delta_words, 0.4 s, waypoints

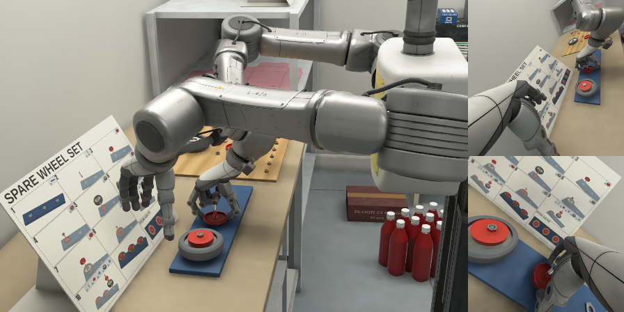R -70 679 1168, 3 100 -3, -98 3 20, 33, tips 14 16 126, 17 84 126, 7 47 72, -11 45 65. L -149 477 831, 0 100 0, 55 0 -83, 104, tips 9 10 133, 25 -112 135, 6 -113 135, -11 -113 131. Base. Camera 708, -1 41 91, 100 4 0

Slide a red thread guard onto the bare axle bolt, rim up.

R down 3 away 1 cw 1 close 15t500504500i500498499m500500501r500500499 L right 0 tipaway 0 B500500500
